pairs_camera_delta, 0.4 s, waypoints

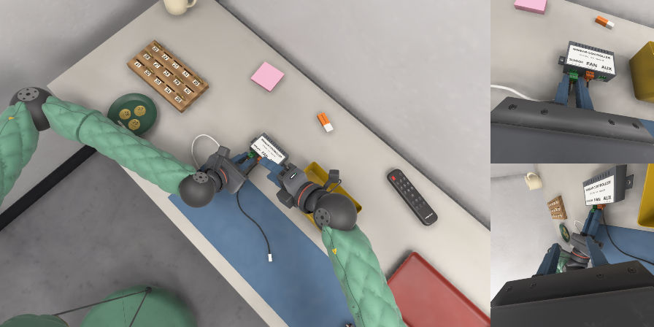R 58 15 893, -61 -43 67, 36 61 71, 50. L 5 -13 1049, 59 -37 72, 70 67 -23, 14. Camera 1012, -1 -31 -95

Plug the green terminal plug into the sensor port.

R: position x=+0 y=+0 z=+0 | L: position x=+1 y=-2 z=-2 rotation rx=+0.0 ry=+0.1 rz=+0.8 grip=-14
